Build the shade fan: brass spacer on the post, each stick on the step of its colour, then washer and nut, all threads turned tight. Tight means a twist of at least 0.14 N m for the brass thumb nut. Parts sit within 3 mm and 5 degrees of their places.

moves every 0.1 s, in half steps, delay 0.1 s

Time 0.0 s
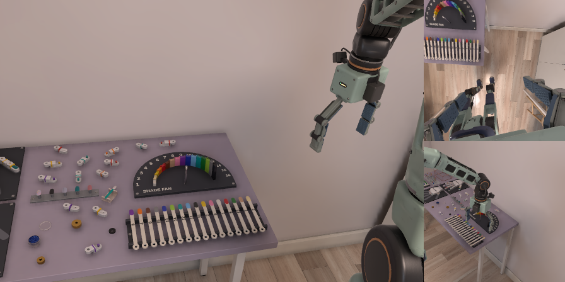C535 R582628439500600500584500555138e575518361

hold
B504499495
B513498482
B524496464
B534493449
B541491439
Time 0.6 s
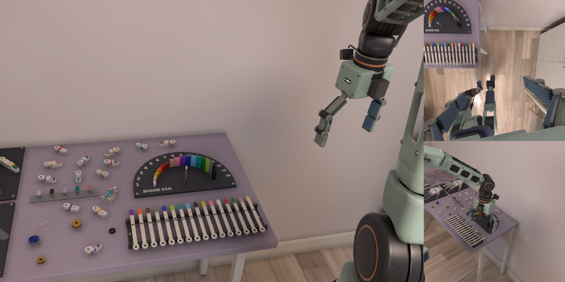C535 R589628447500600500589500547138e575518370

B544490437
B542491439
B536492447
B526495461
B515497477
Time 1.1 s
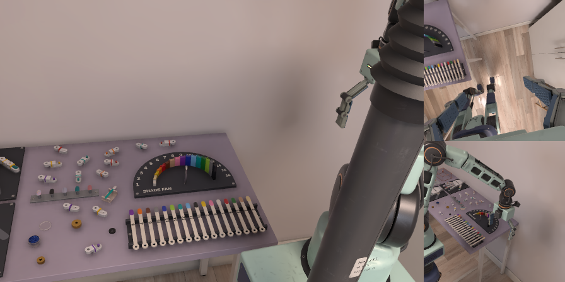C535 R608628463500600500596500527138e577518390

hold
hold
hold
hold
hold
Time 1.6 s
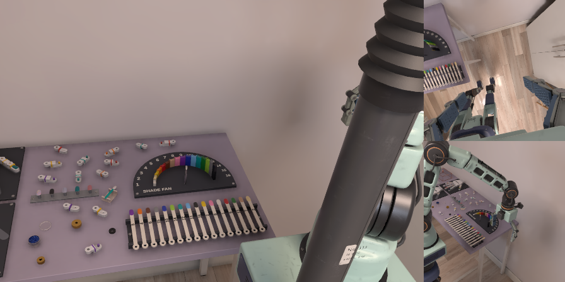C535 R609628463500600500597500526138e577518391

hold
R474510492500500500460
R442522485500498500460
R412532475500496500460
R394540469500496500460
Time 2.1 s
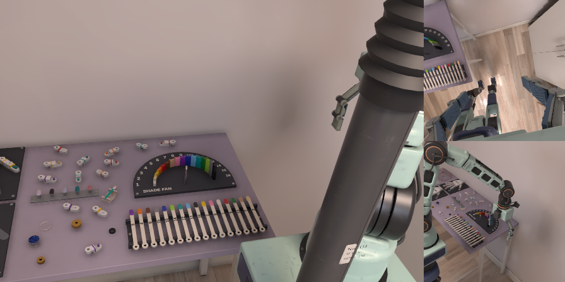C535 R598632460500600500596500527120e574517388

R384544467500494500460
R384544467500494500460
R384544467500494502460
R386542467500494502460
R386542467498492502465
